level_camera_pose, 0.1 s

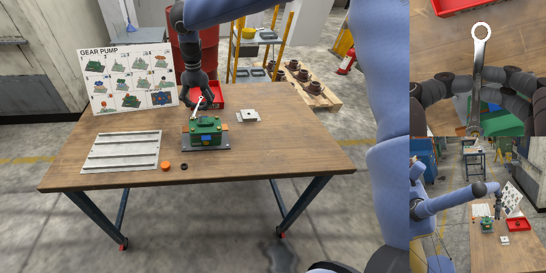R -31 500 681, 7 100 -3, 97 -7 -23, 7, tips 0 -16 158, 15 13 159, -15 13 159. Base. Head -12 45. Camera 586, 0 71 71, 100 0 0
R492625420507600497597493477007t500500500i500500500m500500500 B500500500 E500500

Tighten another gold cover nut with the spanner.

R492625422507600497597493477000t500515492i500488494m500486492
